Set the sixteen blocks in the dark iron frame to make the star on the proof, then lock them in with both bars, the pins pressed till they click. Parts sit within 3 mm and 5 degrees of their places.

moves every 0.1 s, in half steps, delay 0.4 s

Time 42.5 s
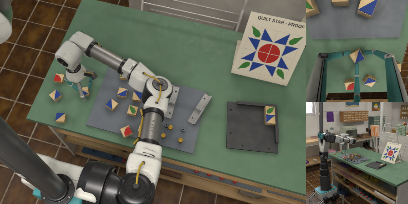C566 R419828410500600500428500431045t500471699i525515699m475515700e500760374

Rm511490496
Ri491495498
R497488498t500508498i494496498m509490497
R498468499t500507498m508490497
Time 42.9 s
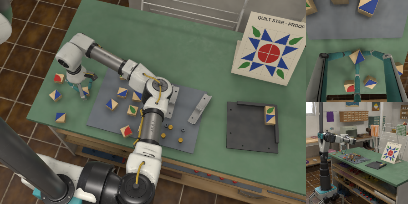C566 R419830410500600500428500431040t500472699i521512698m477515699e500761374

R508440496i495497499m507491498
R526416492500502500500t500507499i496498499m507492498
R556416484500504500500t500506499i497499500m507492498
R594434477500506500500i497498499
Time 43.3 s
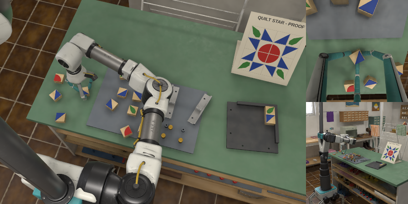C566 R419829410500600500428500431040t500472699i521512698m477514699e500761374

R621460470500506500500m506492498
R638478468498506499500i498498499
R643492464498506499500
R643496464498506499500
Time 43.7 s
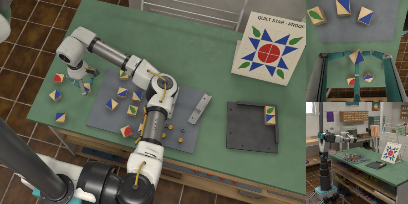C566 R424818409500600500427500432041t500472699i521512698m476514699e504756375

R643498464498506499500
R643498464498506499500
R643498464498506499500
R643498464498508499500
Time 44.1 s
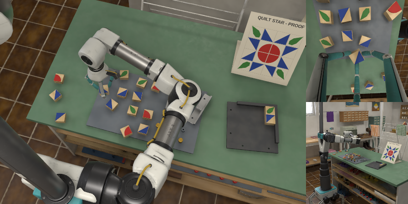C566 R446814404500600500425500434041t500472699i521512698m476514699e524755368

R643498464498508499500
R645498465498508499500
R645498465500506500500
R643498464500506500500i499498500m506492498
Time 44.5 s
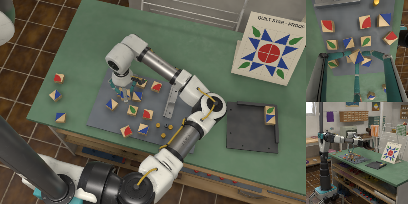C566 R470814398500600500422500437041t500472699i521512698m476514699e544755356

R643498464498506499500
R643498464500506497500
R645498465500506497500
R645498465500508497500e550474388
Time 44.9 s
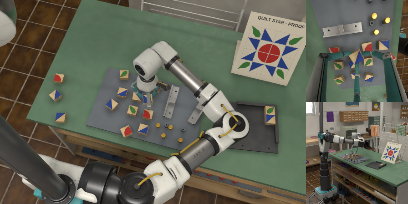C566 R494814393499600500420499440041t500472699i521512698m476514699e561754339

R643496464498508499500e544474386
R643498464498508499500e536476390
R642496466500506500500e529476397
R645498465501506498500
